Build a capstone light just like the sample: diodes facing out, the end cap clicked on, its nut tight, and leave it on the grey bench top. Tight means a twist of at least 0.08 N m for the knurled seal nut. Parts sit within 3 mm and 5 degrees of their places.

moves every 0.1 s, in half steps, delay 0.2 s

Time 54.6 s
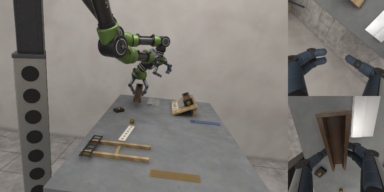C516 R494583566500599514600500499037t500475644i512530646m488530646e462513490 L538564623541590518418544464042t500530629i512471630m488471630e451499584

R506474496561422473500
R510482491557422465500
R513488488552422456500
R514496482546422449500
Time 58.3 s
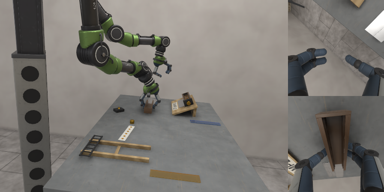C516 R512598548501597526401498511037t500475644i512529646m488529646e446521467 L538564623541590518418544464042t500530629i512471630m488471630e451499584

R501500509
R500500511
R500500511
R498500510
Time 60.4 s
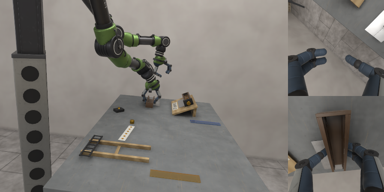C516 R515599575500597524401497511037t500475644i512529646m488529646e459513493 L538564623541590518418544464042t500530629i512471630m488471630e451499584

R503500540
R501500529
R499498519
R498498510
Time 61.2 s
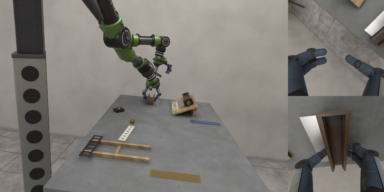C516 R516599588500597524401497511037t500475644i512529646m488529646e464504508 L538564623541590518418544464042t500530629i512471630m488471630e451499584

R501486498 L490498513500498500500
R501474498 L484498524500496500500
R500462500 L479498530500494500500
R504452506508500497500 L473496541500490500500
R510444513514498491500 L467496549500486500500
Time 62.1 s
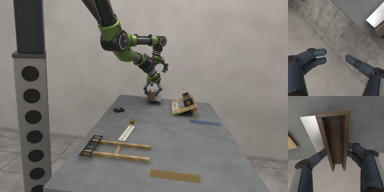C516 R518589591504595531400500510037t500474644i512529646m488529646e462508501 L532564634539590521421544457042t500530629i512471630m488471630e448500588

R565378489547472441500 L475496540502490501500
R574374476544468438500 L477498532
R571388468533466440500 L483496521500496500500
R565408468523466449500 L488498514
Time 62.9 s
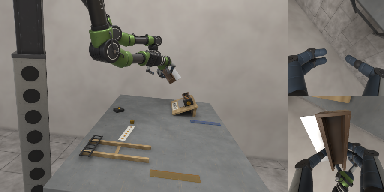C516 R540553589532561573418556490037t500475644i512529646m488529646e456518478 L525564646537590524426544450042t500530629i512471630m488471630e446499593

R561450440478456468500
R553462442471460475500
R555474434460458482500
R565480418444454489500
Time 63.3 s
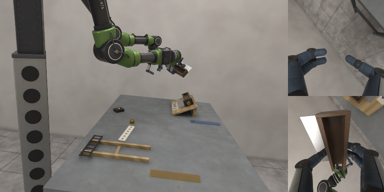C516 R552543581525558578439572467037t500475644i512529646m488529646e461517476 L525564647537590524426544450042t500530629i512471630m488471630e445499593

R575492394429454500500
R583506374418460512500
R580512360414472526500
R571512356418482538500
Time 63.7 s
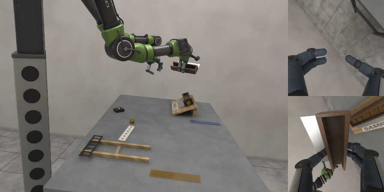C516 R562540568512577563458561433037t500475644i512529646m488529646e473513478 L525564647537590525426544450042t500530629i512471630m488471630e445499593

R559504369432494540500
R551498389450502534500 L496496499
R544492416469506524500
R537490439483508515500
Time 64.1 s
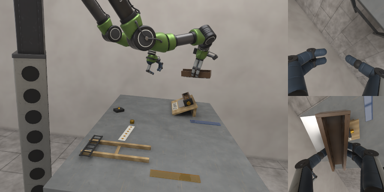C516 R575544543489597520462515409037t500475644i512529646m488529646e494501482 L525564647537590525426544450042t500530629i512471630m488471630e445500593

R525490465494506509500
R511492483
R502494494
hold
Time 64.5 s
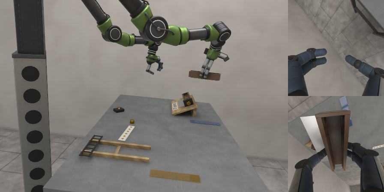C516 R582544531477597507457497410037t500474644i512529646m488529646e505492481 L525564647537590525426544450042t500530629i512471630m488471630e445500593

hold
hold
hold
R496496500
hold
R496494500
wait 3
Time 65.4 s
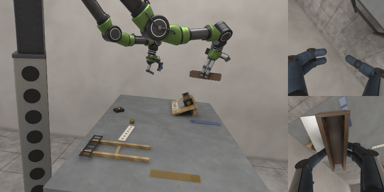C516 R582544530477597508457497410037t500474644i512529646m488529646e505491481 L525564647537590525426544450042t500530629i512471630m488471630e445500593

Rt500526491i500475491m500475491 B500499498
B499496490
B497490477
B494483462
Rt500528489i500477492 B492476448
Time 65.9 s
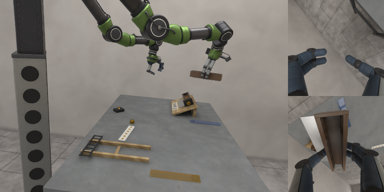C516 R583544527477597508455497411037t500473645i512528646m488528646e505491480 L528564644538590524425544451042t500530629i512471630m488471630e446500592

B490471437
B489468429
B488466424
B488466423
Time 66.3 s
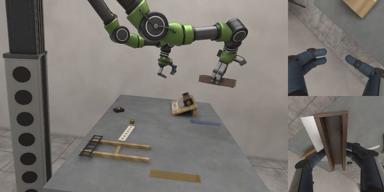C516 R585544487478597511442497419037t500473645i512528646m488528646e502492456 L549564611541590518418544464042t500530629i512471630m488471630e459500575

B488468425
B489470431
B491473439
B493478451
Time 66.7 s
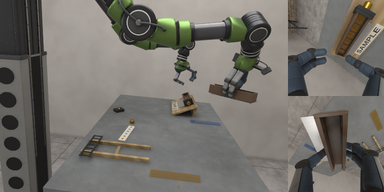C516 R578544432481597516426497433037t500473645i512528646m488528646e490492420 L570564561543590509412544482042t500530629i512471630m488471630e474500546

B495485464
B497491479
hold
hold
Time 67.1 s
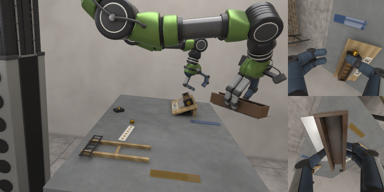C516 R568544400484597519418497444037t500473645i512528646m488528646e478491398 L577564529544590503411544494042t500530629i512471630m488471630e481499525

hold
hold
hold
hold
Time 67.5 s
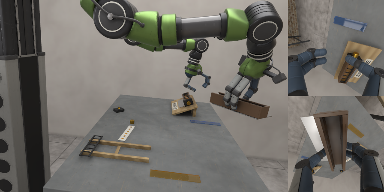C516 R568544400484597518417497444037t500473645i512528646m488528646e477491396 L577564530544590502411544494042t500530629i512471630m488471630e482499523

L481500488500502500500
L465504480503508499500
L443512464507528499500
L426514453512548498500
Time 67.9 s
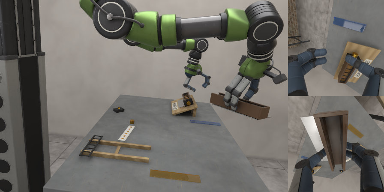C516 R568544399484597518417497444037t500473645i512528646m488528646e477491396 L576564528544590502410544495042t500530629i512471630m488471630e481500523

L409516442518572499500
L401514435520588497500
L401514435524598499500
L407512437524600499500
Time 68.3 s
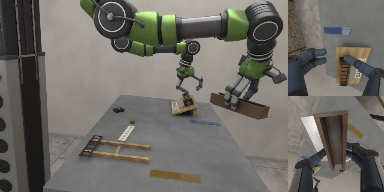C516 R568544400484597518417497444037t500473645i512528646m488528646e477491396 L564567520545589495414545525042t500530629i512471630m488471630e469508519

L412512441524602499500
L415510444524602499500
L418510448524602499500
L419508448525602497500
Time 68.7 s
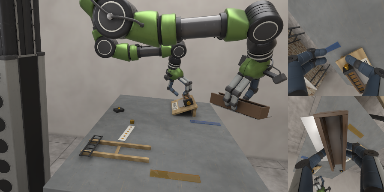C516 R568544399484597518417497444037t500473645i512528646m488528646e477491396 L548569508539590482445538575042t500530629i512471630m488471630e451516516

L422510447523602496500
L422508447523602496500
L424510448522600498500
L422510447524600499500
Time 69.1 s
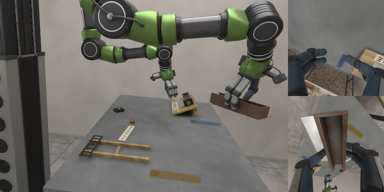C516 R568544399484597518417497444037t500473645i512528646m488528646e477491396 L534571499527593475500526597042t500530629i512471630m488471630e436520515

L422510447524600499500
L421510445523602496500
L419512444522602498500
L417514443522602498500
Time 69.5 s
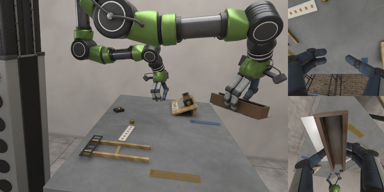C516 R568544399484597518417497444037t500473645i512528646m488528646e477491396 L521573490513597477556512582042t500530629i512471630m488471630e424521518

L414516440522600498500
Rt500529489i500477493m500477493 L409520436522600498500
L402526433522600498500
L400532432520594497500
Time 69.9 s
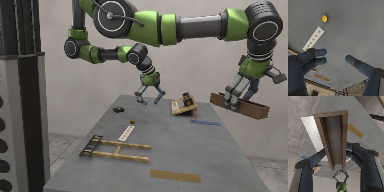C516 R568544399484597518417497444037t500473645i512528646m488528646e477491396 L507576480503599487593502536042t500530629i512471630m488471630e414521523

L405542436515574500500
L416548445509550499500
L438552460504526501500
L460548475
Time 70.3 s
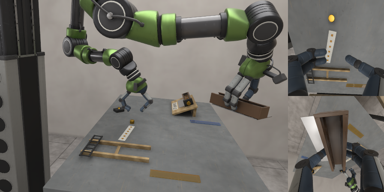C516 R568544399484597518417497444037t500473645i512528646m488528646e477491396 L490581468500600499599500485042t500530629i512471630m488471630e409520529

L481532488
hold
hold
L497500501
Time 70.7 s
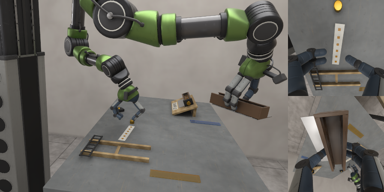C516 R568544399484597518417497444037t500473645i512528646m488528646e477491396 L484589464500600500597500477042t500530629i512471630m488471630e410520532

hold
L497500501
hold
L497500501
L499500502
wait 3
L497514501
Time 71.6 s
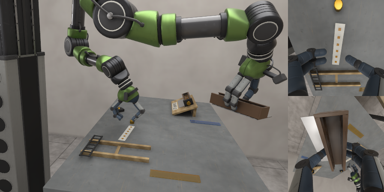C516 R568544399484597518417497444037t500473645i512528646m488528646e477491396 L484589464500600500597500477042t500530629i512471630m488471630e410520532

L500532500500502500500
L501550498
L503558497
L501558496
L501550498
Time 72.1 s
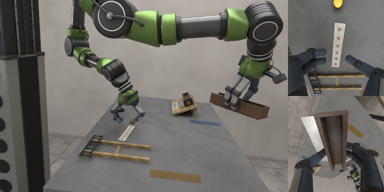C516 R568544399484597518417497444037t500473645i512528646m488528646e477491396 L484594464499600500597501477042t500530629i512471630m488471630e410520531

L498538499
L497528501
L497516501
hold
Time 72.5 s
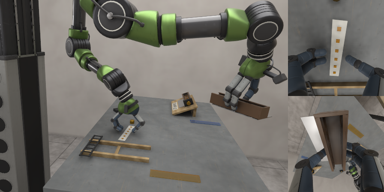C516 R568544399484597518417497444037t500473645i512528646m488528646e477491396 L485603463499600500597501477042t500530629i512471630m488471630e412520528

hold
Lt500502502
hold
Rt500529488
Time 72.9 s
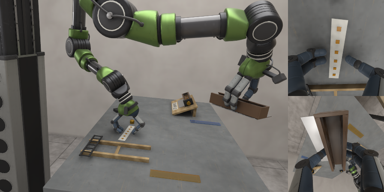C516 R568544400484597518417497444037t500473645i512528646m488528646e477491396 L485604463500600500597500477041t500529628i512471630m488471630e413520528

L495504502t500502503i500500501m500500501
L495502502t500498502i500504501m500504501
Lt500496501i500505500m500505500
Li500505500m500505500
Lt500495500i500505500m500505500
L495504502t500495500i500505500m500505500
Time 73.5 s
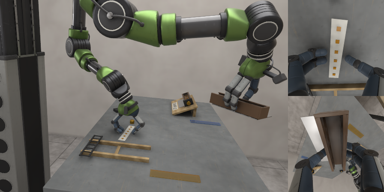C516 R568544399484597518417497444037t500473645i512528646m488528646e477491396 L485604463500600500597499477037t500528629i512474631m488474631e413520528

Li500505500m500505500
Lt500496501i500505500m500505500
Lt500496501i500505500m500505500
Lt500496501i500505500m500505500
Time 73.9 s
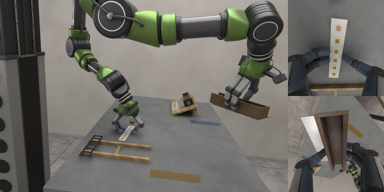C516 R568544399484597518417497444037t500473645i512528646m488528646e477491396 L485604463500600500597500477027t500523629i512479631m488479631e413520528

Lt500496501i500505500m500505500
Lt500495501i500500499m500500499
Lt500495500i500500499m500500499
Lt500495500
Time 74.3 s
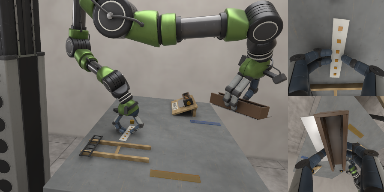C516 R568544399484597518417497444037t500473645i512528646m488528646e477491396 L485604463500600500597500477020t500520630i512483631m488483631e413520528

Lt500499499i500504499m500504499
Lt500497497i500507497m500507497
Lt500493496i500509496m500509496
L497504503t500492496
L497498503i500508497
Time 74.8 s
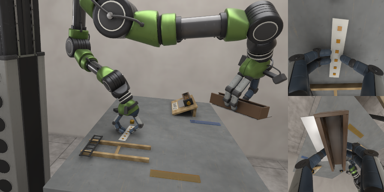C516 R568544399484597518417497444037t500473645i512528646m488528646e477491396 L485604463500600500597500477019t500518629i512482631m488482631e413520528

L497492503
L497482503
L497472501
L497464501
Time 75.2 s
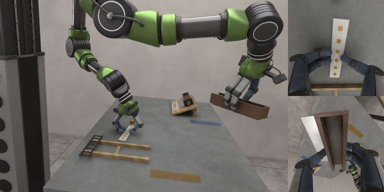C516 R568544399484597518417497444037t500473645i512528646m488528646e477491396 L485603463500600500597500477019t500519629i512483631m488483631e413520528

L499458502
L507442499
L519424495500498500500
L544404487500490500500
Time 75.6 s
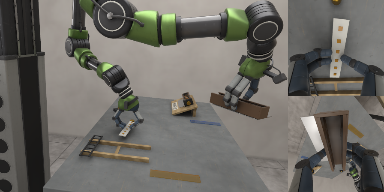C516 R568543399484597518417497444037t500473645i512528646m488528646e477491396 L485597463499600500597500477019t500519629i512483631m488483631e412520529

L566390479500478500500
L591384472500462500500
L605384464500450500500
L616390458503440499500
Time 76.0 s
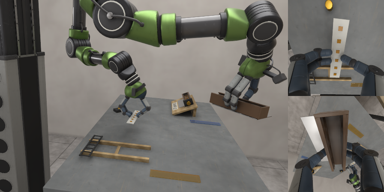C516 R568543400484597518417497444037t500473645i512528646m488528646e477491396 L493581461500600499599500484019t500519629i512483631m488483631e414521527

L620396453503436499500
L621402449503434499500
L621410445500436500500
L616420441500442500500
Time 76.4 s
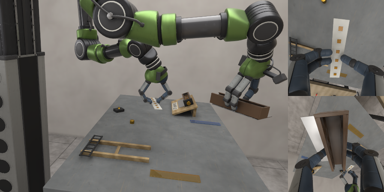C516 R568544399484597518417497444037t500473645i512528646m488528646e477491396 L513563453500600500598500519018t500519629i512483631m488483631e430521511

L610430436500452500500
R497494503 L593448440501466498500
L574462445501480498500
L550478455
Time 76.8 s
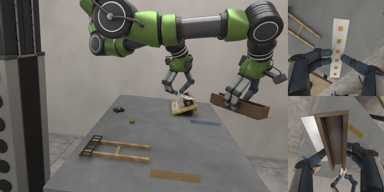C516 R568544399484597518417497444037t500473645i512528646m488528646e477491396 L534550443499600500586501550018t500519629i512483631m488483631e452512492

L531486465
L514494480
hold
hold
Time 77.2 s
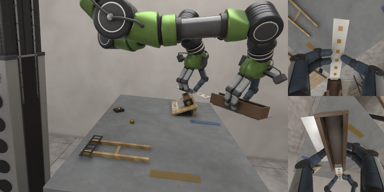C516 R568544399484597518417497444037t500473645i512528646m488528646e477491396 L543546435500600500583500555019t500519630i512483631m488483631e463503482

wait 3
L499498504
L498496506
hold
hold
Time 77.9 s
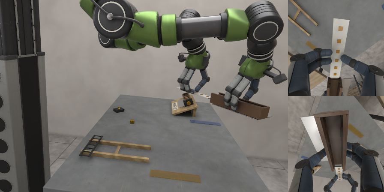C516 R568544399484597518417497444037t500473645i512528646m488528646e477491396 L543546434500600500583500555019t500519630i512483631m488483631e464502481

L497498503
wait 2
L501496496497496501500
L504494491496496505500
L506494490t500490495m500506498
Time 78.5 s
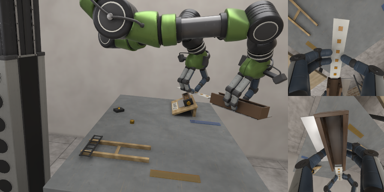C516 R568544399484597518417497444037t500473645i512528646m488528646e477491396 L543546434500600500583500555019t500519630i512483631m488483631e464502481

L504496489
L503498493
L502498494
L502496494
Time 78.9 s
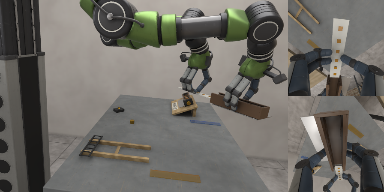C516 R568544399484597518417497444037t500473645i512528646m488528646e477491396 L545546432498600499582503557019t500519629i512483631m488483631e466500480

L501498496
L501496498
L501496498
L501498498
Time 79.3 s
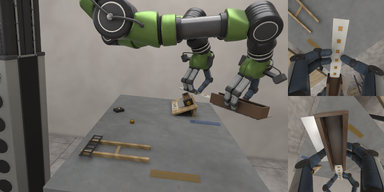C516 R568544399484597518417497444037t500473645i512528646m488528646e477491396 L545546431498600498582503557019t500519629i512483631m488483631e467499479

hold
Rt500530487m500478493 L501500498
L501498498
hold
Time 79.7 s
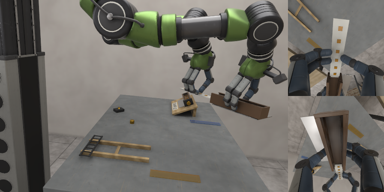C516 R568544399484597518417497444037t500473645i512528646m488528646e477491396 L546546430498600498582503557019t500519629i512483631m488483631e467498478

hold
hold
L502496494
L507496488
L513496477
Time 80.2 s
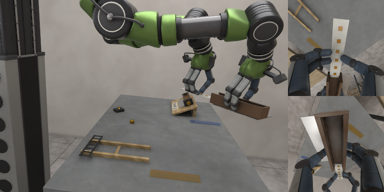C516 R568544399484597518417497444037t500474645i512528646m488528646e477491396 L546546429498600498582503557019t500519629i512483631m488483631e468498477

L517498473
L521498470
L521498470
L514498475
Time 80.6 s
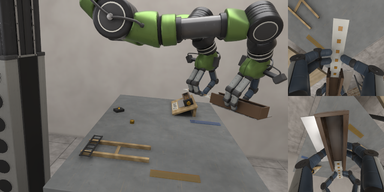C516 R568544399484597518417497444037t500474645i512528646m488528646e477491396 L549546425498600499582503557019t500519629i512483631m488483631e470494475

L509496484t500493496i500506497m500505498
Lt500498499i500502499m500502499
Lt500501500i500499500m500499500
L496498505t500502500i500498500m500498500
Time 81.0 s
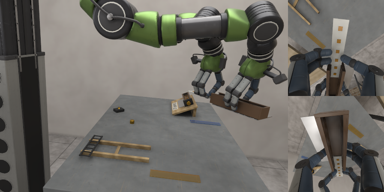C516 R568544399484597518417497444037t500474645i512528646m488528646e477491396 L552546421498600499582503557019t500519629i512483631m488483631e474488470

Lt500504500i500496500m500496500
L495498507t500508500i500491500m500491500
L495498507t500509500i500489500m500489500
L495498507500498500500t500507500
